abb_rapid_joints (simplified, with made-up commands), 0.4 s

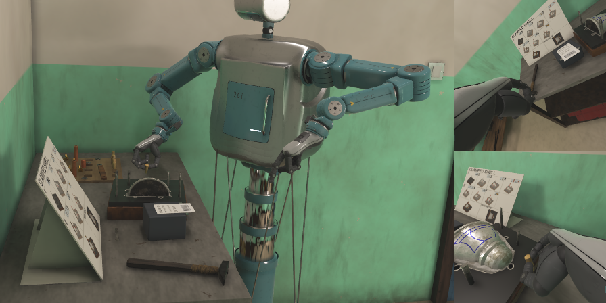R joints 1 62 -46 130 -11 -57 120, 368 -237 932, 31 44 -84, 85 -53 4, 0, tips 17 35 106, 18 58 108, 6 40 64. L joints 60 93 -75 128 63 -41 29, 380 359 1052, 0 0 -100, -95 30 0, 0, tips 33 -78 95, 29 -110 121, 5 -40 64. Torso joints 422. Base. Camera 1724 1170 1535, -76 -59 -26, -63 78 6
T_ROB_R: MoveAbsJ [1.3,61.6,-46.0,130.3,-11.5,-56.8,119.7], v10, fine, tool0;
T_ROB_R: g_MoveTo 0.0;
T_ROB_R: Set_thumb [17.4,35.4,105.6];
T_ROB_R: Set_index [18.5,58.3,107.9];
T_ROB_R: Set_middle [5.8,40.1,63.9];
T_ROB_L: MoveAbsJ [60.4,93.1,-75.0,128.4,62.6,-41.1,29.1], v10, fine, tool0;
T_ROB_L: g_MoveTo 0.0;
T_ROB_L: Set_thumb [32.7,-78.1,94.7];
T_ROB_L: Set_index [29.1,-110.2,120.9];
T_ROB_L: Set_middle [5.2,-39.9,64.3];
Set_torso [422.1];
Set_base [0.0,0.0,0.0];

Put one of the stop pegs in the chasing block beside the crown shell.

T_ROB_R: MoveAbsJ [-5.7,54.3,-41.7,126.2,-27.8,-49.1,137.6], v80, fine, tool0;
T_ROB_R: Set_thumb [18.0,38.7,104.1];
T_ROB_R: Set_index [19.2,55.0,106.5];
T_ROB_L: MoveAbsJ [60.3,93.0,-75.1,128.4,62.4,-41.0,29.2], v10, fine, tool0;
T_ROB_L: Set_thumb [32.7,-78.1,94.6];
T_ROB_L: Set_index [29.1,-110.0,121.0];
T_ROB_L: Set_middle [5.2,-39.9,64.2];
Set_base [0.0,0.1,0.0];
